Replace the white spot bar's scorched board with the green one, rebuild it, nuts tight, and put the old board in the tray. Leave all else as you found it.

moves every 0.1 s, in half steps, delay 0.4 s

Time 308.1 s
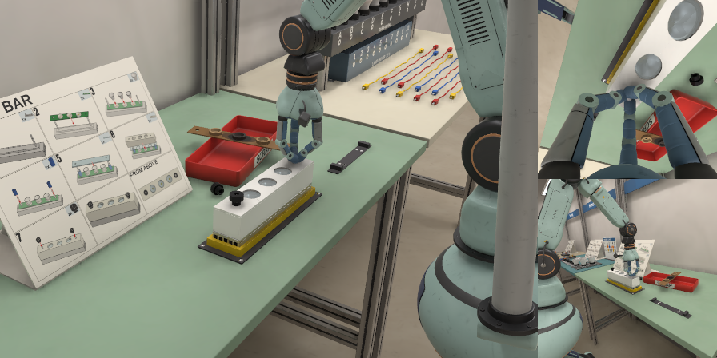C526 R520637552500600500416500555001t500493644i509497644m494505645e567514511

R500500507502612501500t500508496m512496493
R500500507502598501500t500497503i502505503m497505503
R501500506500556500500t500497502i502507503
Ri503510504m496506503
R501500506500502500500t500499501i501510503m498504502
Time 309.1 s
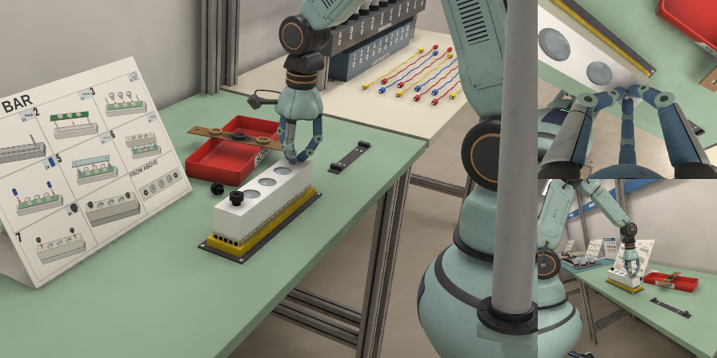C526 R520636552500600500540500592009t500487648i512504648m490506647e567514511

R497468500500454500500t500483498i515507499m485508500
R492478501500412500500t500483499
R482486501500390497500t500488500i511506500
R472490501500384497500m495503500
R462494501500384500500
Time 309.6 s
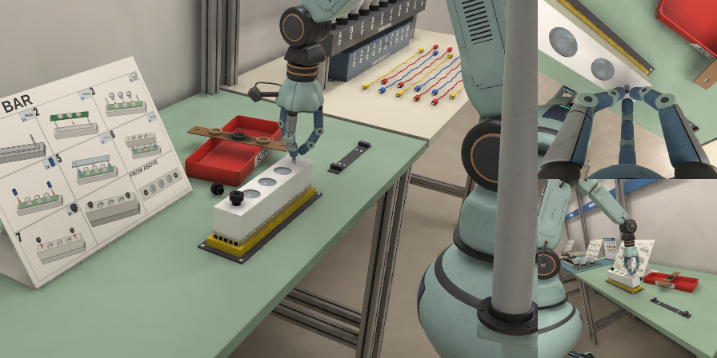C526 R520632552500600500533500594010t500487646i511507647m489506646e569513509

R455498503500388500500
R452502504500388500500
R449504501500384500500
R450506502500386500500
R449506501500384500500
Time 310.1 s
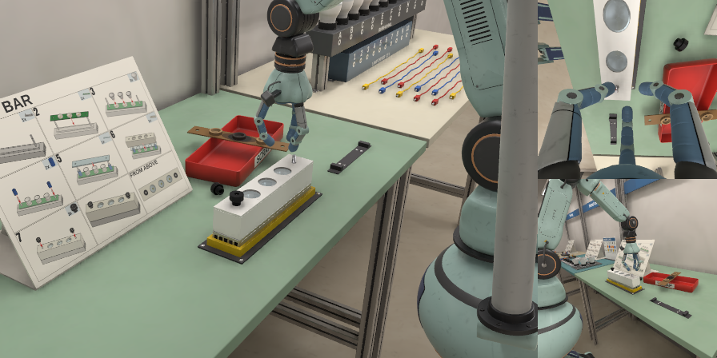C526 R513628552500600500437500578040t500472646i524514646m476514646e568513509

R448508503500386500500
R449510504500388500500
R450512502500388500500
R450512502500386500500
R453512502502386501500
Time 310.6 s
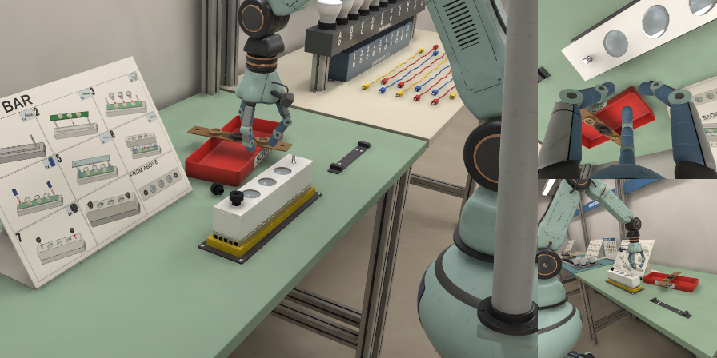C526 R499630553500600500402500481040t500472646i524514646m476514646e559518512

R459514501502384501500
R464516500500384500500
R469518501500386500500
R479520501500386500500
R487522500500396500500
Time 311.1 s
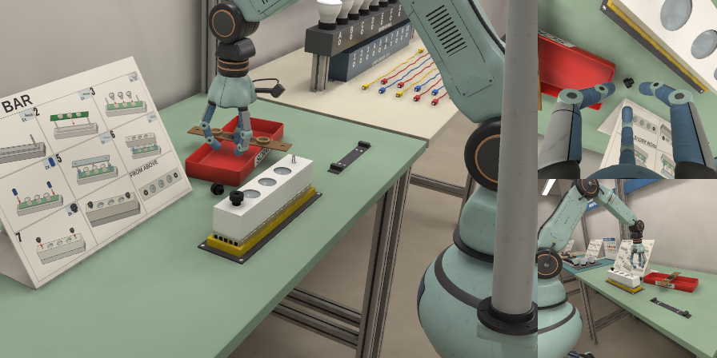C526 R486633554500600500468500405040t500472646i524514646m476514646e550524516

R494528501502434501500
R499536502502476501500
R500536500
R500530500
R501518498
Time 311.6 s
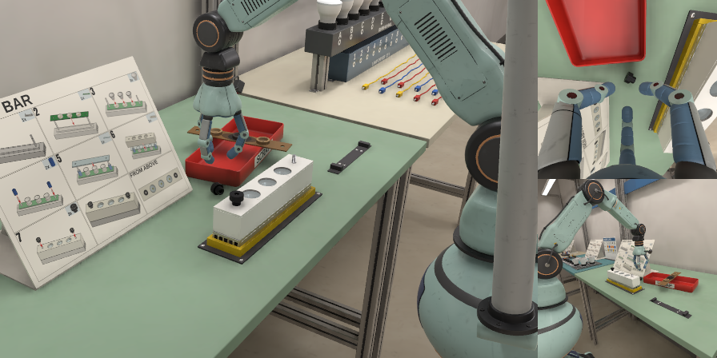C526 R479638554500600500563500422040t500472646i524514646m476514646e544529518

hold
hold
hold
hold
R498516503
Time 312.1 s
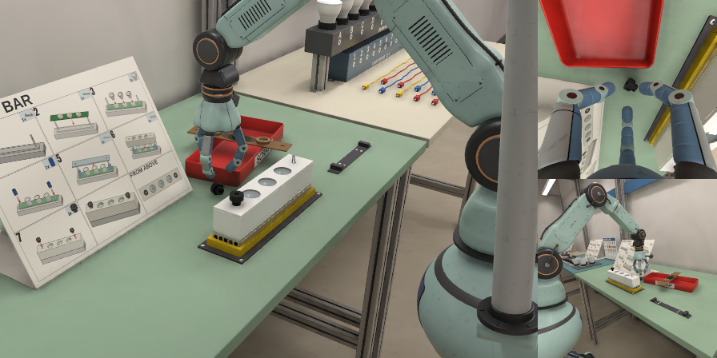C526 R479646554500600500566500425040t500472646i524514646m476514646e541532519

R496532505
R498536503
R499530502
R500526500
R500522500
R500514500
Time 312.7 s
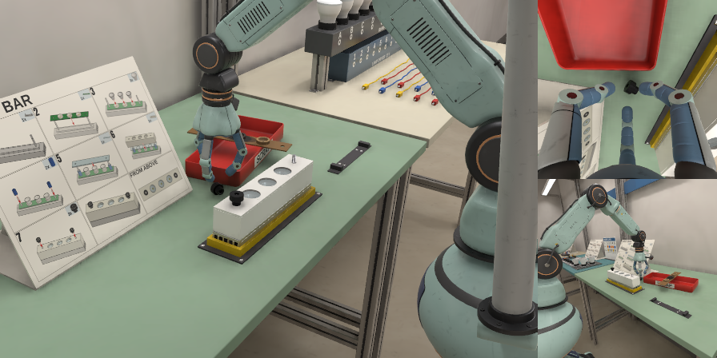C526 R479649554500600500566500425040t500472646i524514646m476514646e540534520

hold
hold
hold
R500502500
R500504500
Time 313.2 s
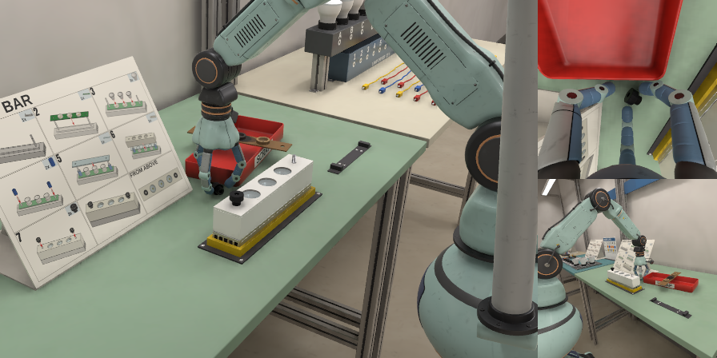C526 R479655554500600500566500425040t500472646i524514646m476514646e537537521

R500506500
R500508500
R500508500
hold
hold
hold
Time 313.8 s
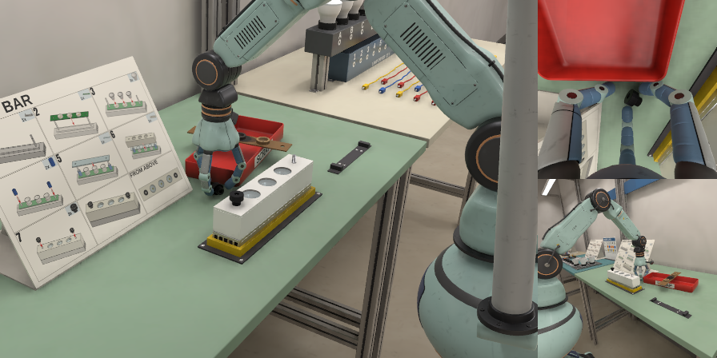C526 R479656554500600500566500425040t500472646i524514646m476514646e537537521

R499500502
R496500505500498500500t500505500i495497500m505497500
Rt500511500i490494500m510494500
Rt500511500
Rt500502500i497498499m503498499
Rt500502498i494497496m506497496
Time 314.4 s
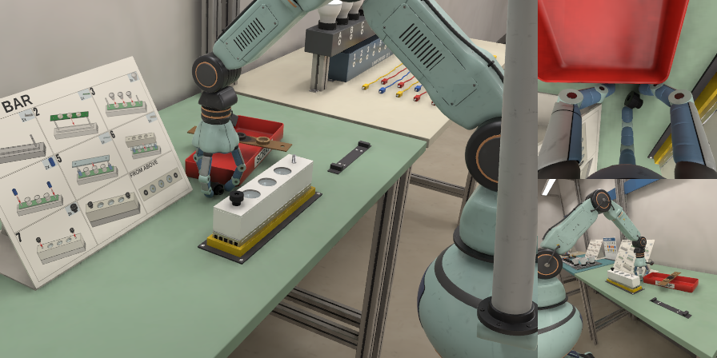C526 R479657554500600500566500425040t500472646i524514646m476514646e537538522

Rt500502498i492497496m508497496
Rt500505498i490496496m510496496
Ri491497497m509497497
hold
hold
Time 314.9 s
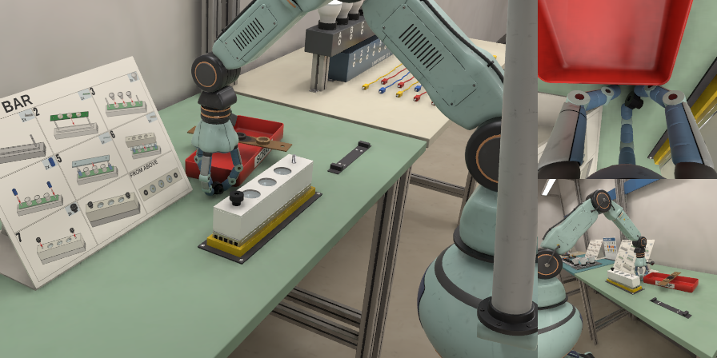C526 R479657555500600500567500425024t500481645i518509646m482509646e536538522

hold
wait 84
R500480500
R500460500
R500450500
R500448500
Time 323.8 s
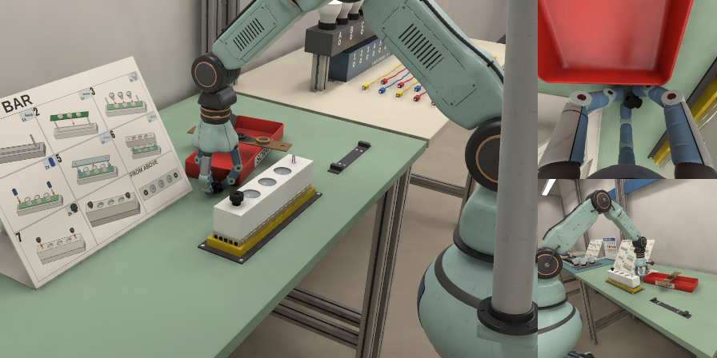C526 R479657555500600500567500425019t500485644i518506646m482507646e536538522

R500448500
R500448497502500501500
R495456484510502510500
R491466466521504519500
R488474443526504522500
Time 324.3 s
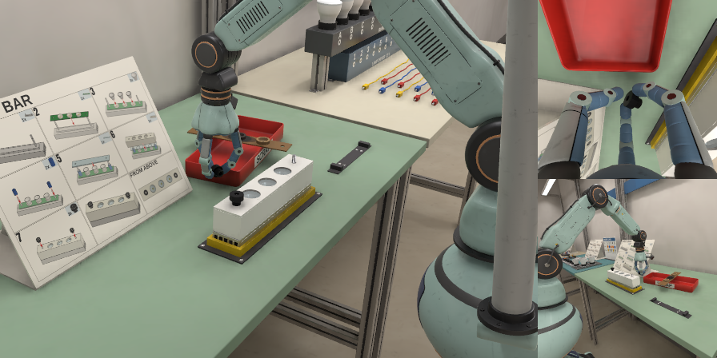C526 R478646555500600500567500425019t500485644i518506646m482507646e540534520

R484482429527506523500
R481492423530508523500
R480498421529506522500
R480498421527506523500
R480500421527508523500
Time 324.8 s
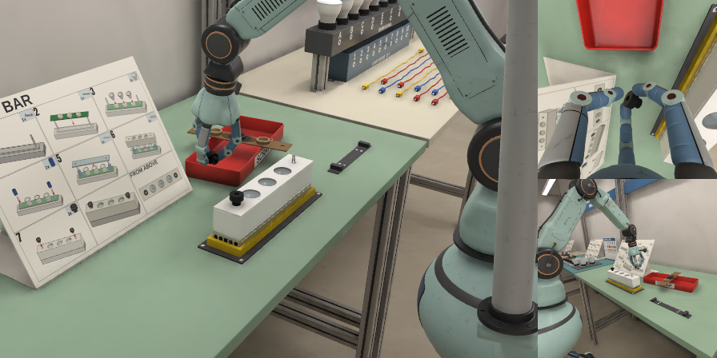C526 R476636546486598516563521425019t500485644i518506646m482507646e548524511

R480500421527508523500
R478500420530508523500
R477500422530506523500
R477502425529506522500
R478504423531508522500
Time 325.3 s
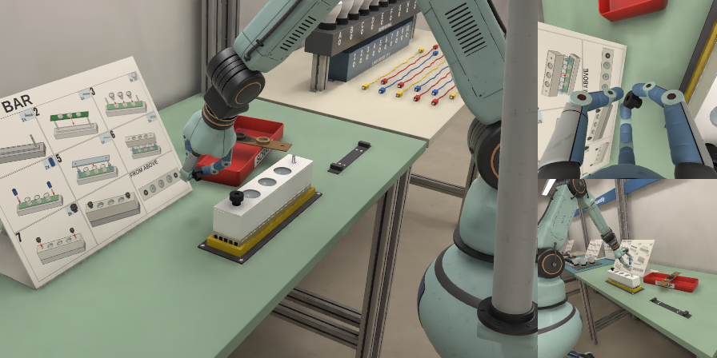C526 R471635526469585542551552432019t500485644i518506646m482507646e551519498

R480504421531508522500
R480508421531506522500
R480514427533506520500
R484524442531506519500
R489534459529506518500
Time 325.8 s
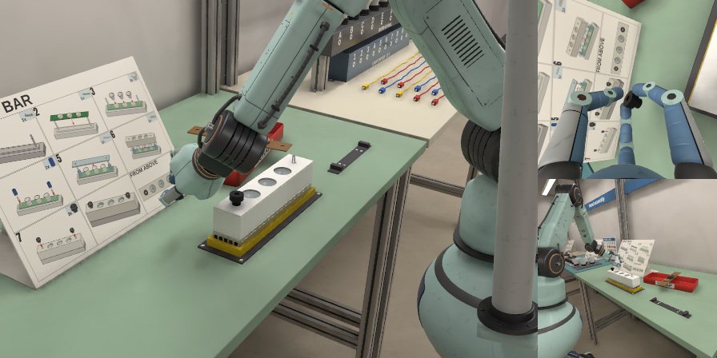C526 R465635506458562566534578448019t500485644i518506646m482507646e541525484

R496540479519502512500
R499544494
R500544503
R500546503
R500542500
